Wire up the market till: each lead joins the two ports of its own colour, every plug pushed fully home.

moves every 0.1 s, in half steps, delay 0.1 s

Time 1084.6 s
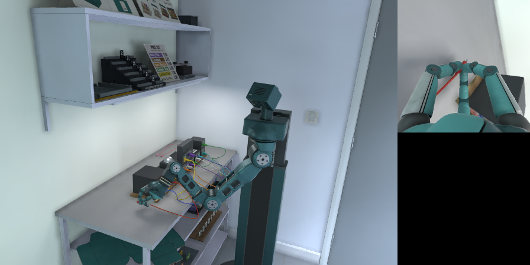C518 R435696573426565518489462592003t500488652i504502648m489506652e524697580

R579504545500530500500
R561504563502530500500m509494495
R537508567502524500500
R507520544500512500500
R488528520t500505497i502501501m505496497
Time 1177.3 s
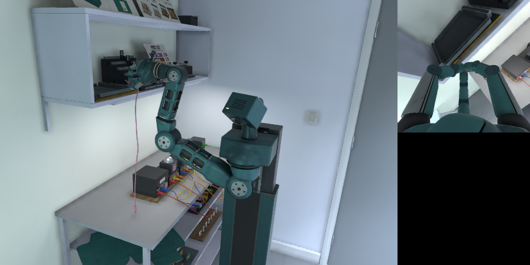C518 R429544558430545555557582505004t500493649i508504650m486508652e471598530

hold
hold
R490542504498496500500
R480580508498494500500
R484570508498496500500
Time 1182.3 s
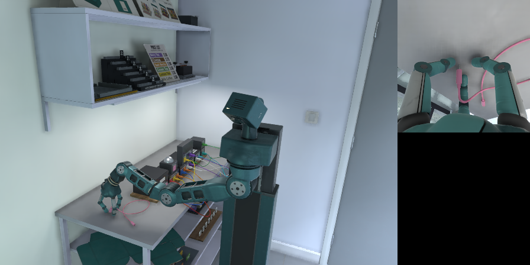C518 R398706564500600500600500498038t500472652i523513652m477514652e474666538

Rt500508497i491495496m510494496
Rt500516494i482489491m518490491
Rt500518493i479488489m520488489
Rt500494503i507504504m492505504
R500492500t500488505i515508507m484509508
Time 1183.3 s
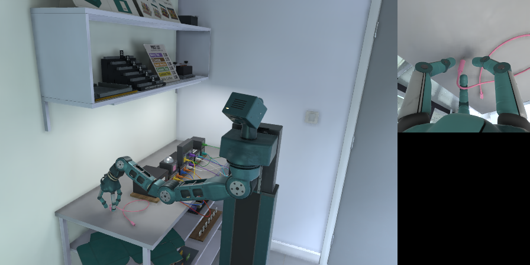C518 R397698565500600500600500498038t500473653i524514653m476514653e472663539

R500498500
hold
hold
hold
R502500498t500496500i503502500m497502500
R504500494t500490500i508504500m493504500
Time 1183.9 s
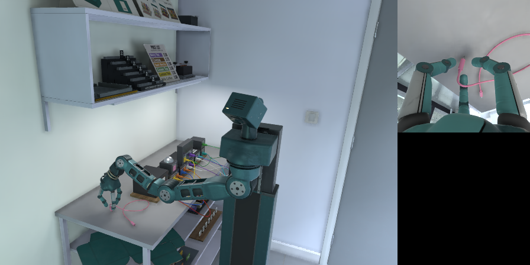C518 R398698565500600500600500498037t500474653i523514652m476514653e472662539

R504500492t500485500i512507500m488507500
R504500494t500487500i511507500m489507500
R504500494
R502500494
R502498494
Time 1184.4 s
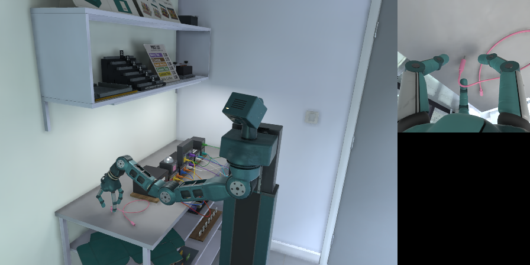C518 R398698563500600500600500498067t500457653i536521653m464521653e473664538

R504496494
R504496494
R504496494
R504492494
R504488494
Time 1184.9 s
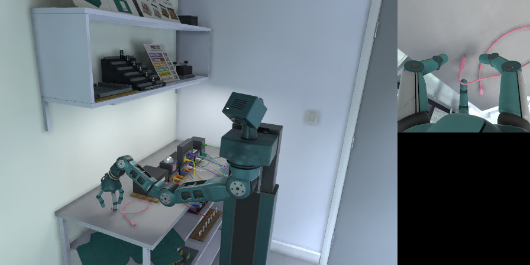C518 R399697561500600500600500498069t500457653i537522653m463522653e473666538

R504482494
R502476496
R500470498
R500468498
R500480500
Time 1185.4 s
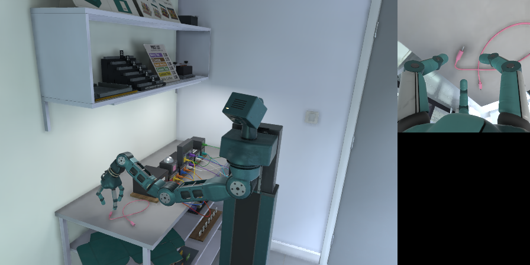C518 R400691560500600500600500498070t500457653i537522653m463522653e472663537

R502494500
hold
hold
R500504492514492496500t500503500i497499500m503498500
R502510486526484492500t500509500i493496500m508496500
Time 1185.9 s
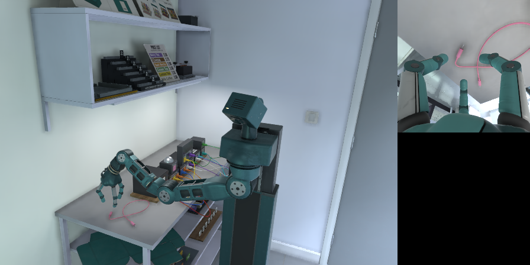C518 R400689560501600504600499501069t500457653i537521653m463521653e471663536

R502512482530480492500t500512500i489494500m511494500
R502512482530478492500t500513500i489494500m511494500
R502512484530478492500t500513500i489494500m511494500
R502512484530480492500t500512500i489494500m511493500
R502512484530480492500t500503499i496498499m504498499
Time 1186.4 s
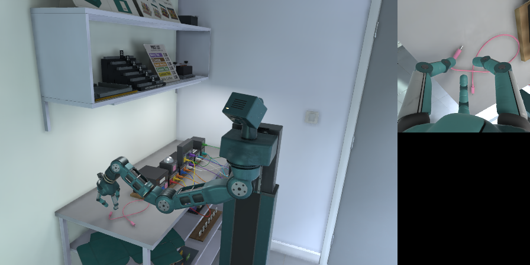C518 R401692557504595530598490517036t500475653i523514653m477513653e471668528

R502514482532480491500t500509496i489493495m512493495
R504514484530480490500t500503500i497498500m503498500
R504512484530480492500t500505499i494496498m507496498
R504512484530480492500t500509496i488493494m512493493
R504512484530480492500t500500501i500500501m501500500
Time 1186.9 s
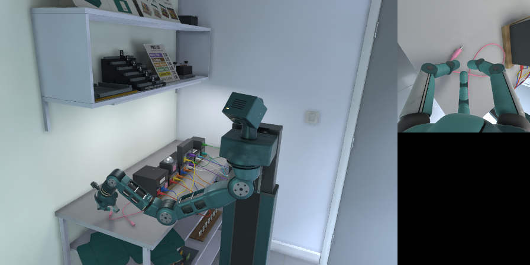C518 R402696553503582557592476531015t500483651i514508650m487507651e473676518

R504512484530480492500t500496502i505503503m494503503
R504512484528482492500t500494503
R502508490518488494500
hold
R500500502
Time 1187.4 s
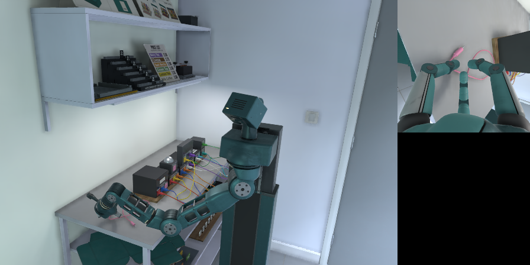C518 R402698550497567574585463537020t500482652i516509652m484509652e477684511

hold
hold
hold
R494506510504502500500
R486514522506502500500
R482516526508502500500
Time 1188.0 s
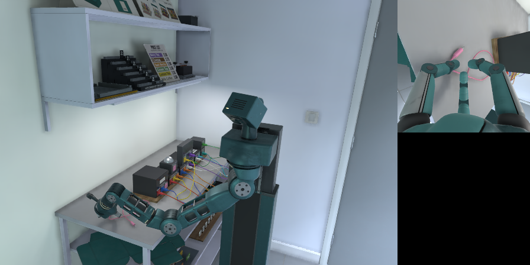C518 R402698551498566575585462536020t500481652i516509652m484509652e477683511

R484518526508502502500
R488522522
R490524516
R494520510500500500500
R498514504
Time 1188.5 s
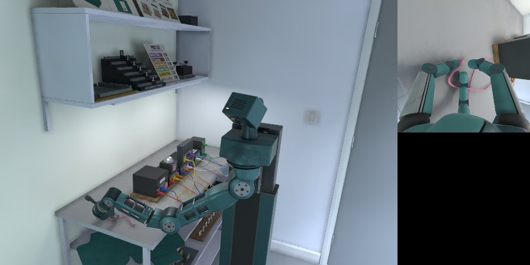C518 R398704557498563578586461533020t500481652i516509652m484509652e476682513

hold
hold
R500504498500506500500t500498501
R498504498500512500500t500501501i498499500m501499500
R498504498498510498500t500503501i497498501m503498501
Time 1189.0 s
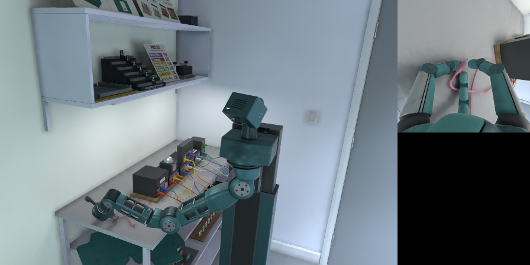C518 R397705558500562578587461531019t500483652i516509652m484509652e476681513

Rt500504501
R502504500i496498500m504498500
R502504500500500500500t500503499i495497498m504498498
Rt500506497i492495495m508495495
Rt500508496i490494494m511494494
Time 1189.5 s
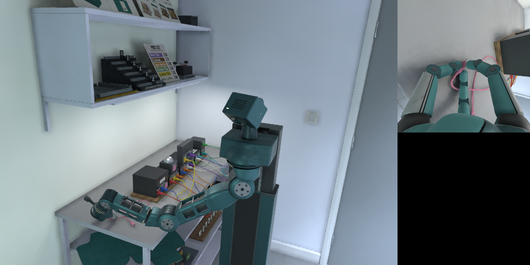C518 R397705557503563578588461528011t500487653i512507652m487507653e474679512

Ri493496496
hold
Ri499499500
hold
R500504498
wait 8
R500502498
R500498498
R500490498
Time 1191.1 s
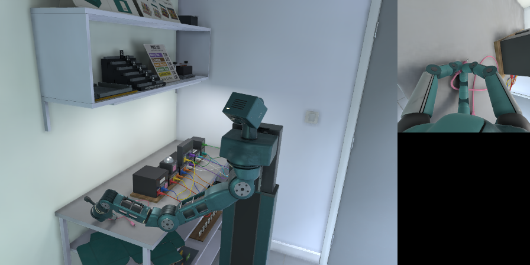C518 R397706557503563578588461528003t500488652i504502648m489507652e474679512

R500478500t500506497i501500500m508495496
R500468500t500504499i503502502m505497498
R500456500t500503499i504502502m504498498
R500450500
R500468500
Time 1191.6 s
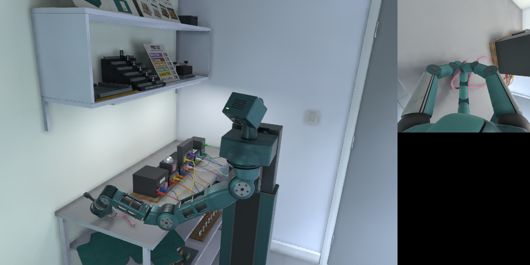C518 R397697557503563578588461528006t500488652i507504650m488507652e472676512

R500488500
hold
hold
R508466502
R516432506
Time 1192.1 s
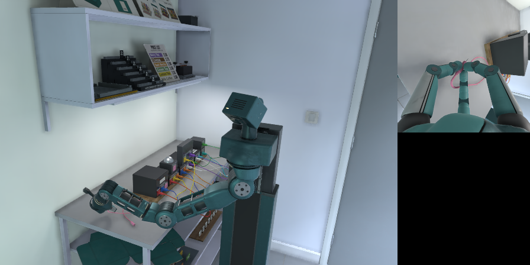C518 R397695557503563578588461528007t500488652i507504650m488507652e472676513

R526420506m505497498
R532426507
R524454504
Rt500504498i499499499m506496497
Ri499500500m505497497
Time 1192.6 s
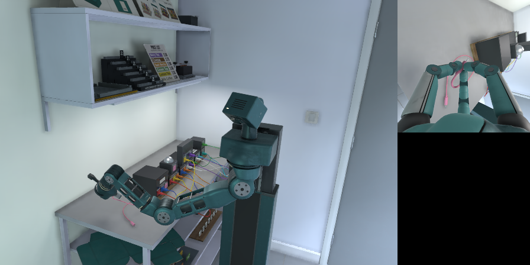C518 R403677559503563577588461528007t500488652i508504650m488507653e470673514

Rt500503498
Rt500503499i501500501m505497498
hold
R500496500
R500488500e500488500
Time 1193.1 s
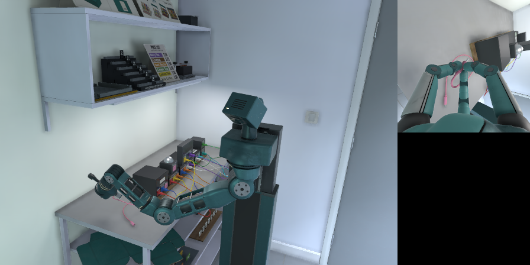C518 R403677559503563578588461528006t500487652i507504650m488507653e470673514

R500476500e500476500
R500464500e500466500
R502454500e498458500
R500450500e498454500
R500454500e498456500
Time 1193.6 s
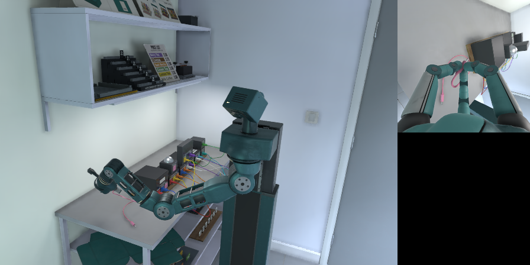C518 R403669559503563578588461528007t500487653i507504651m488507653e470665514

R500462500e500462500
R500462500t500503499m504498498e500464500
R500464500i501501500e500464500
R500464500t500502499e502464500
R500464500e502462500
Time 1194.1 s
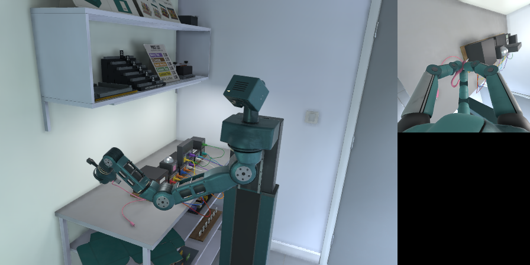C518 R403658559503563578588461528007t500487653i508504651m488507653e469654514

R502460500m503498498e502460500
R502458500t500503498m504498497e500458500
R500458500i499500500m505497497e500458500
R500456500e500458500
R500458500e500460500
